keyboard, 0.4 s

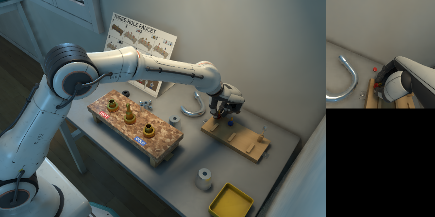R 231 722 707, -1 100 0, 85 1 53, 14, tips 22 49 177, 34 85 178, 9 85 178, -14 58 93, -30 56 85. Base. Camera 777, 0 70 71, 100 1 0

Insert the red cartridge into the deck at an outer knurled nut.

> x12 thumb 0 3 0 index 0 -3 0 middle 0 -7 0
